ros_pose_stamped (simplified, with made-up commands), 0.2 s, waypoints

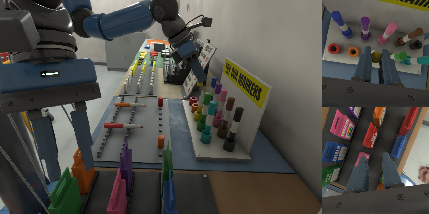R 350 -377 173, 22 -38 -90, -86 -51 0, 27. L 589 11 171, 57 1 -82, 1 -100 0, 18. Base. Camera 453 -544 346, 2 88 -47, 100 0 5
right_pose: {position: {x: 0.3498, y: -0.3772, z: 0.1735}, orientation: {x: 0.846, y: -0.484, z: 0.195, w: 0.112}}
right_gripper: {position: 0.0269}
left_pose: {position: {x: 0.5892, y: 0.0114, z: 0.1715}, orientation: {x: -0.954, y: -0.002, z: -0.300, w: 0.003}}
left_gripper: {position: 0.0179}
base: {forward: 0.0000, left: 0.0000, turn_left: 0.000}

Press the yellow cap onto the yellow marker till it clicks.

right_pose: {position: {x: 0.3498, y: -0.3773, z: 0.1736}, orientation: {x: 0.846, y: -0.484, z: 0.195, w: 0.112}}
left_pose: {position: {x: 0.6023, y: 0.0111, z: 0.1315}, orientation: {x: -0.954, y: -0.004, z: -0.298, w: -0.001}}
left_gripper: {position: 0.0000}
base: {forward: 0.0000, left: 0.0001, turn_left: 0.000}
